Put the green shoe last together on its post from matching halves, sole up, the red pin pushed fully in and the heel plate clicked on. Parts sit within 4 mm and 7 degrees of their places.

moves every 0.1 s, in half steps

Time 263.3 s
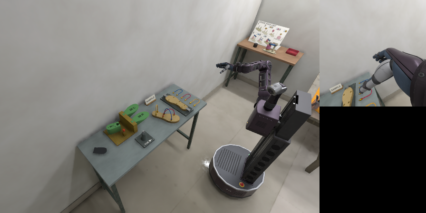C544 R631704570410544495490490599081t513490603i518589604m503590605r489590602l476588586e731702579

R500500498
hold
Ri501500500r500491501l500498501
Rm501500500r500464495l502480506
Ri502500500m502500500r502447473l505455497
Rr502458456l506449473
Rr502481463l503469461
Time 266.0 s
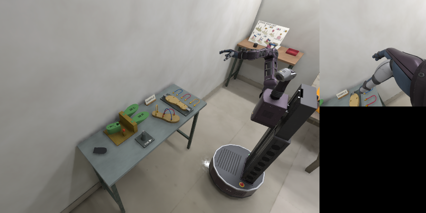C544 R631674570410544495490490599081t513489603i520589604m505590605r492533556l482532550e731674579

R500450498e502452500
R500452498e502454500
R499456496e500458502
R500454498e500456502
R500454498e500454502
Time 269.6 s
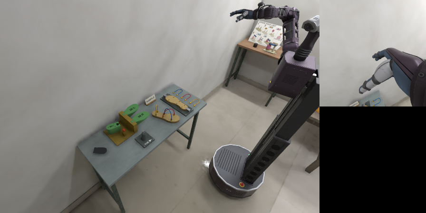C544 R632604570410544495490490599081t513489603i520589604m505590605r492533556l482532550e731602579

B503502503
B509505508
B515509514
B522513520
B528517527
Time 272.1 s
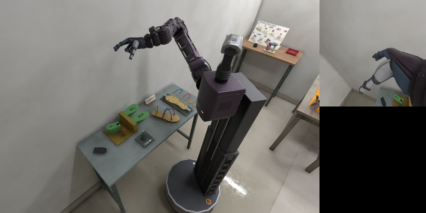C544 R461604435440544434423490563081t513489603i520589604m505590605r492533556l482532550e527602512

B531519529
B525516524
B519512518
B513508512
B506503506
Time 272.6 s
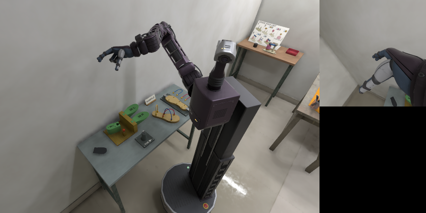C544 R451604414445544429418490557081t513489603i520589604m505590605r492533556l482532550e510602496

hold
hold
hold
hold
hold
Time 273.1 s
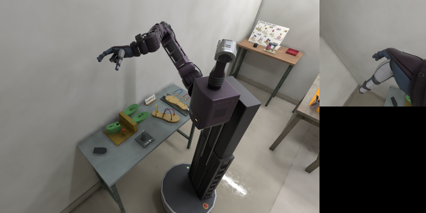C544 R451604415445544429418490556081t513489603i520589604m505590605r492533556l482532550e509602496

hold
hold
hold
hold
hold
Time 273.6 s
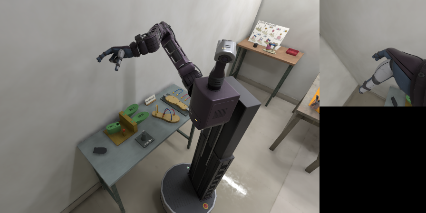C544 R451604414446544429418490556081t513489603i520589604m505590605r492533556l482532550e509602496

R501502496
R498512500
R496528507501502498500
R492552518503504495500
R488576526505504495500
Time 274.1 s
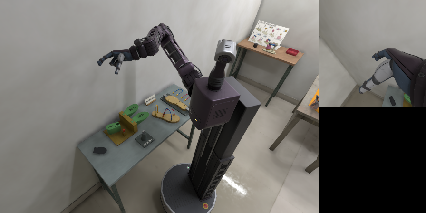C544 R450611417445546430419491558081t513489603i520589604m505590605r492533556l482532550e508605497

R484594533504504493500e493546529
R482602536504506493500
R483604537506506492500
R482606536506506492500
R482606536506508492500e496552524
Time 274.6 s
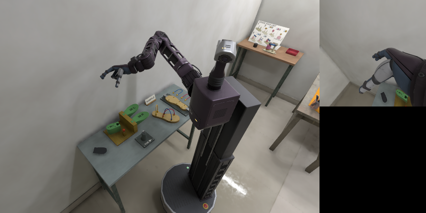C544 R445636426445552435421493561081t513489603i520589604m505590605r492533556l482532550e506618504

R482606536508508490500e497546519
R482604536509510487500e494548518
R482604536509510485500e491552513
R480604536511512485500e490550511
R481604538513514484500e489546507
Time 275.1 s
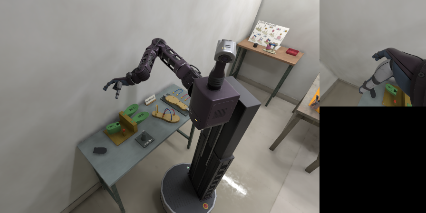C544 R440663436446563444426497567081t513489603i520589604m505590605r492533556l482532550e504629507

R481604538513514484500
R482604536511512485500e490542502
R482604536509512487500e490546501
R482604536509510487500e489546497
R483606537508508490500e491542496
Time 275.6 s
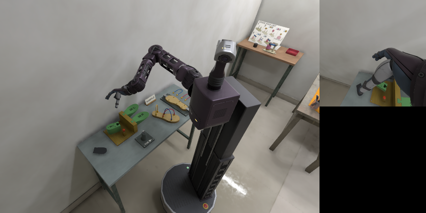C544 R435689446449573455433499574081t513489603i520589604m505590605r492533556l482532550e501640507

R483604537508508490500e491544496
R483604537508508490500e491546496
R482604536506508490500
R480606536506508492500e489544488
R481604538506508492500e485542483
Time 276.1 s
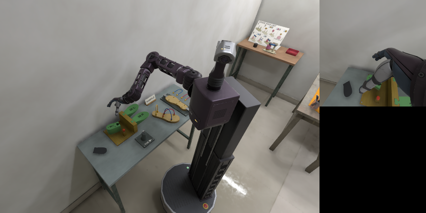C544 R430715456453580462437500578081t513489603i520589604m505590605r492533556l482532550e498651505

R483606537508508490500e487548483
R483604537508508490500
R482604536509510487500
R480602536509510487500e481552466
R482598534511512485500e479552460
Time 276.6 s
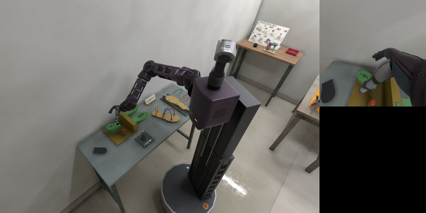C544 R425742465459586471444501583081t513489603i520589604m505590605r492533556l482532550e493662498

R486590533511512485500e479548458
R489566523510510489500e480534462
R493542514506506492500
R498518507503504497500
hold
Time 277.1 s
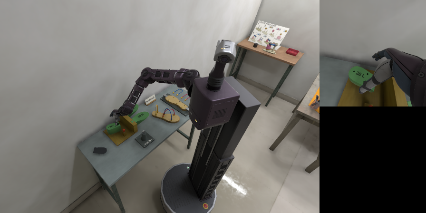C544 R423755470464591478449500586081t513489603i520589604m505590605r492533556l482532550e490670491

R502498500
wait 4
R503498497
hold
hold
hold
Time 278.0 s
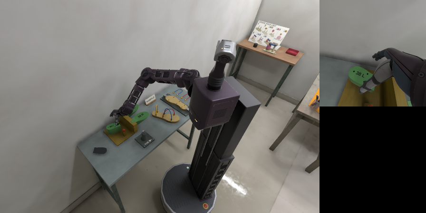C544 R423754470464591479449500586081t513489603i520589604m505590605r492533556l482532550e490670491

R496504491500498500500
R490516484t500505501i500494501m500495500
R489538480500496500500i500492501
R492558484t500505501m500495500
R496560491t500505500i500497500m500495500
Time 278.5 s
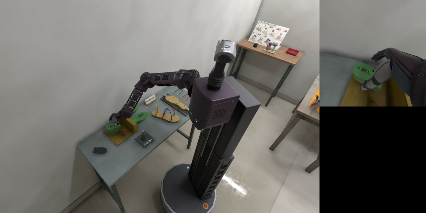C544 R421763467464591478447500585075t513495604i520581605m505584605r492533556l482532550e488675485

R501552496t500504501m500499500e507546471
R502540500t500512501i500494500m500495500r500501498l500501499e509538479
R504532501t500504500i500498500m500498500r500501500l500501500e510532483
R502516500t500511501i500495501m500493500r500501498l500500499e506518490
R503506497t500495499i500503500m500501500r500500501l500500501
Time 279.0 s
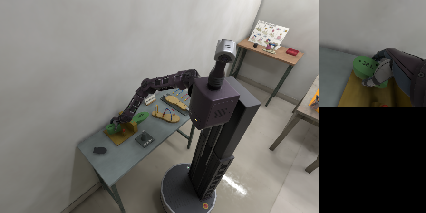C544 R421771467464591478447500585058t513506606i520576606m505578605r492534554l482533549e490684480

Rm500501500
Rt500499499i500498499m500495500
Ri500496500m500495500
Rt500504500i500496500m500495500
Rt500504500i500495500m500495500
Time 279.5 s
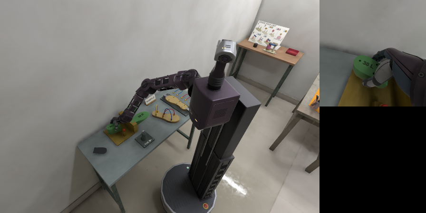C544 R421771467464591478447500585057t513505605i520575605m505574605r492534556l482533550e490684480

Rt500504500i500501500m500495500
Rt500504500i500501500m500495500
Rt500504500m500500499
Rt500504500m500501500
Rt500499500m500499500
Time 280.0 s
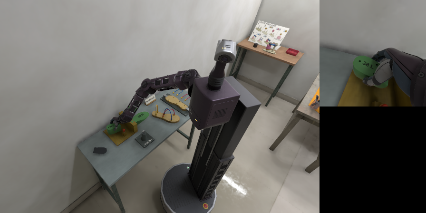C544 R421771467464591478447500585052t513509605i520575605m505573605r492534556l482533550e490684480

Rt500509499i500495500m500493499r500500499l500500499
Rt501519497i499490500m500488498r500500497l500500498
Rt502527494i499487499m500486497l501500498
Rl501500498
R501492498t501528494i499486499m500484497r500500498l501500498
R501484498r500500498
R500474500r500500498l500500498
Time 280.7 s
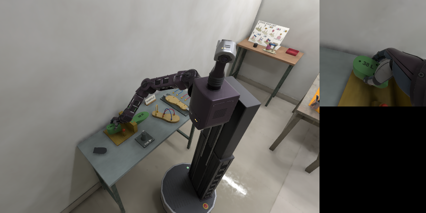C544 R421770467464591478447500585047t513511605i519572605m505570605r492534552l482533547e490683481

R502464500t502528493r500500498l500500498
R502450500
R502444500t503528493r500500498l500501498
R502452500
R504468499
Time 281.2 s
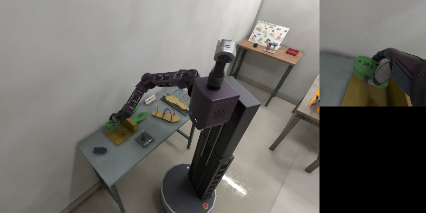C544 R421760467464591478447500585047t513511604i519572605m505570605r492534549l482534544e490677487

R501482498r500501498l500501499
hold
hold
hold
R504494499e498492499
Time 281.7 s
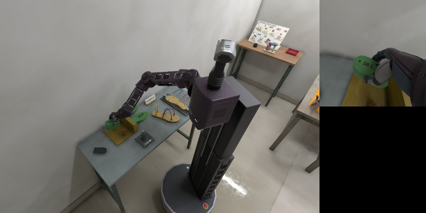C544 R421758467464591478447500585047t513511604i519572605m505570605r492535547l482535543e490676488

R504480499r500501499e498478499
R503462497e498462500
R503450497e499454502
R502448500e501452504
R502456500e500458498
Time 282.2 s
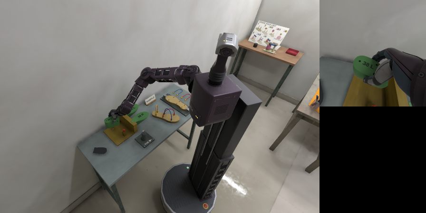C544 R421750467464591478447500585047t513511604i519572605m505570605r492536547l482535543e490667488

R502474500e499474496
hold
hold
hold
hold
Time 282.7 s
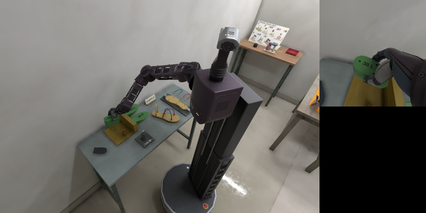C544 R421747467464591478447500585047t513511604i519572605m505570605r492536547l482535543e490664487

hold
hold
R503496497e515516509
Re524530512
Re530538513
Re530538511
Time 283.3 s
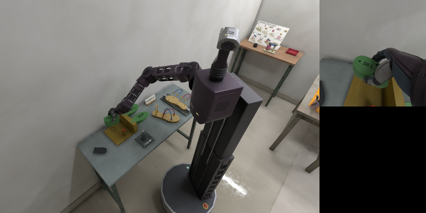C544 R421747467464591478447500585047t513511604i519572605m505570605r492536547l482535543e493668489

Re529540507
Re530540505
Re531540500
R502496500e530540496
Re531542494
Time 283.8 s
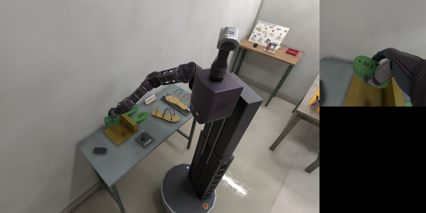C544 R421747467465591478447500585047t513511604i519572605m505570605r492536547l482535543e500678490

Re531544490
Re531544486
Re530544480
Re530544474
Re531546469
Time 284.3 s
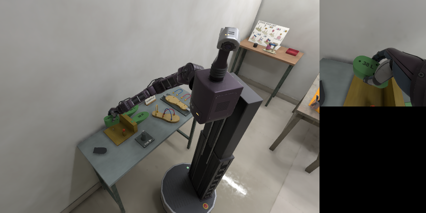C544 R421747467464591478447500585047t513511604i519572605m505570605r492536547l482535543e508689486

Re530546463
Re528544458
Re525540452
Re523538447
Re520536441
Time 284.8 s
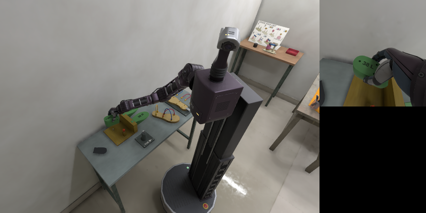C544 R421747467464591477447500585047t513511604i519572605m505570605r492536547l482535543e515699475

Re517532438
Re513526437
R512494497
R523492494500498500500e525514483
R545488491502496500500e542518504
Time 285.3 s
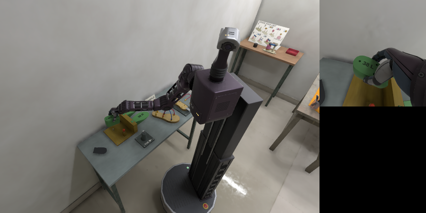C544 R423746467465591477447500585047t513511604i519572605m505570605r492536547l482535543e519705464

R566486483502494500500
R585482478502492500500
R597482475500490500500
R601486474500490500500
R603490474500490500500
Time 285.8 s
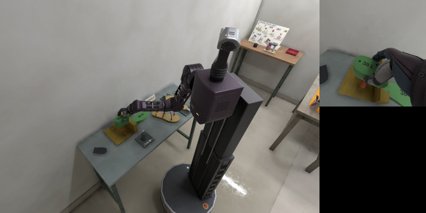C544 R442743462466591476441500581047t513511604i519572605m505570605r492536547l482535543e538710467

R601494474500490500500e593502517
R601498474500490500500e594496519
R603502474501490498500
R601504474501490498500
R594504474501490498500e588482515
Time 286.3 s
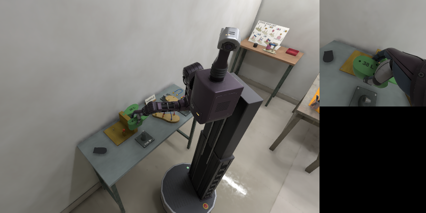C544 R467743457469591474435499576047t513511604i519572605m505570605r492536547l482535543e561710470

R585504476500490500500e572474531
R562504482e549476531
R539504490500496500500
R519500493
hold
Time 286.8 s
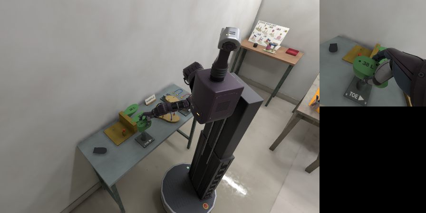C544 R481744453470591473431499572047t513511604i519572605m505570605r492536547l482535543e573705474

hold
Ri500487499m499484496
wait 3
R500500498
hold
R497502497
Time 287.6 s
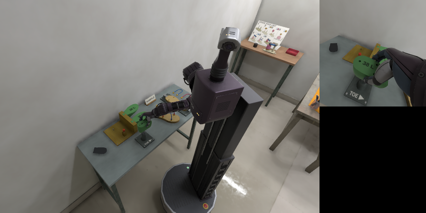C544 R481744453470592473431499572047t513511604i520572605m504570605r492536547l482535543e573705474

hold
R500500498
hold
hold
R501504498
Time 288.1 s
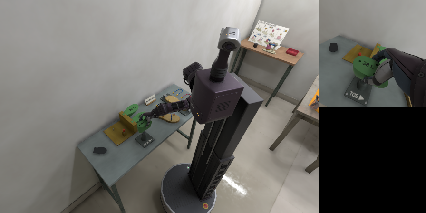C544 R481744453470592473431499572047t513511604i520572605m504570605r492536547l482535543e573705474

R501512498501500498500
R501520498
R500522498
R500528498
R500530498
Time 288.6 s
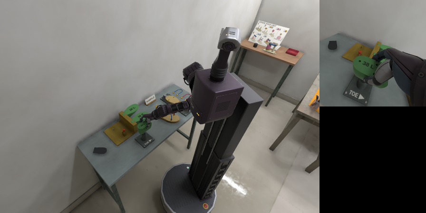C544 R481749453471592473431499572047t513511604i520572605m505570605r492536547l482535543e573706473

R501532498
R501526498
R501516498
hold
hold
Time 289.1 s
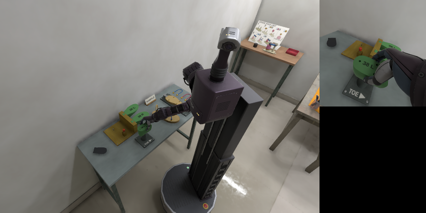C544 R481755453471592473431499572047t513511604i520572605m505570605r492536547l482535543e573706471

hold
R500500498t502521496i499490499m500488497
Rt500507499i500497500m500496499
Rt500499500i500501500m500501500
Rt500497500i500503500m500503500
Rt500495500i500505500m500505500
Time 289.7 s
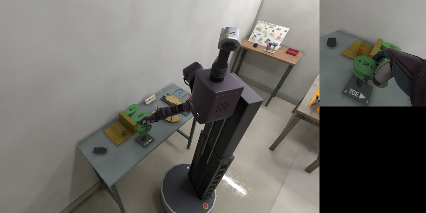C544 R481755453471592473431499572052t513509604i520574605m505572605r492536547l482535543e573706471

Rt500486499i500511500m500512500r500500503l501498502
Rt500489500i500507500m500508500r500499503l500499502
Rt500494500i500501500m500503500r500498506l500499505
Ri500497500r500500504l500499504
Rt500501500m501499500r500500502l500500503
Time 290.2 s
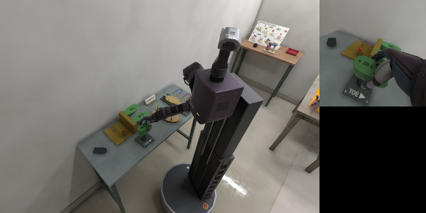C544 R481755453471592473431499572071t513497604i520581606m505581605r492534552l482533548e573706471

Rr500500502
Rl500500501
hold
Rr500500502l501499501
R499494496t500491499i500507500m500509500
R499484496
R498466500i500506499e498494517
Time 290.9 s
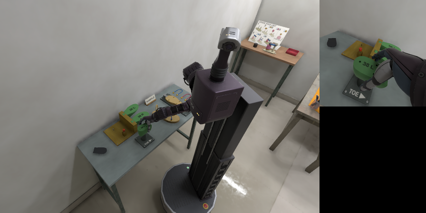C544 R481753453471592473431499572081t513491604i520586605m506588606r492534556l482533550e573706471

R497448505i500503499
R485448522
R467468550498498500500
R451486574
R444498587e455480567
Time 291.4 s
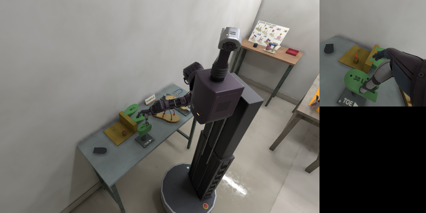C544 R476745462471592472430500572081t513489603i520589604m506590605r492534556l482533550e569704481

R444502589e454476563
R444504587500498502500e453474559
R446506586499498502500e454472553
R444510587e452472547
R446516586e449472542
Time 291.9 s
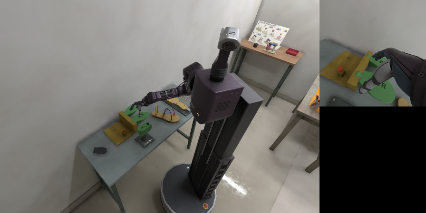C544 R462746484471591471429500571081t513489603i520589604m506590605r492534556l482533550e557697495

R446524586500498502500e447476534
R449530581e445478527
R455532574
R465526558500500500500
R477518539
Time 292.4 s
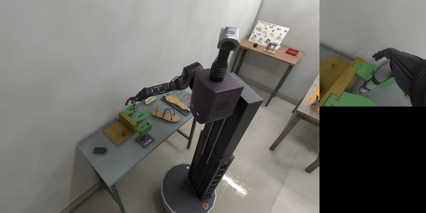C544 R450753503470591470429500570081t513489603i520589604m506590605r492534556l482533550e544692501

R487510520
R494502508
R500500500
hold
hold
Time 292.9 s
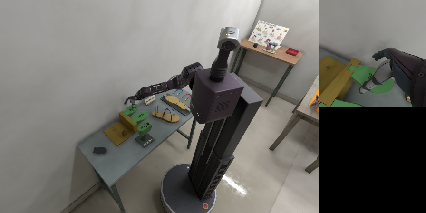C544 R448754506470591470429500570081t513489603i520589604m506590605r492534556l482533550e541691501

hold
R500508498
R500518498
R500534498
R500544500
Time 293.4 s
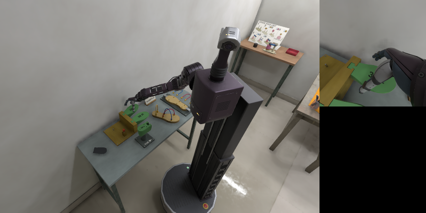C544 R448759506470591470429500570081t513489603i520589604m506590605r492534556l482533550e540693500

R500544500
R501540498
R501532498
R501524498
R500512498
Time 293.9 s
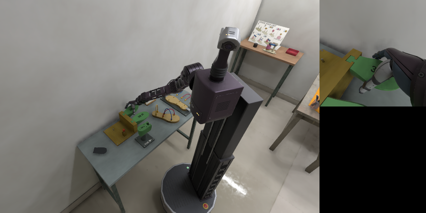C544 R448768506470591470429500570081t513489603i520589604m506590605r492534556l482532550e536695496

hold
hold
Rt500505501i500493501m500495500
Ri500492501
Rt500508501i500493501
Rt500507500i500494500m500495500
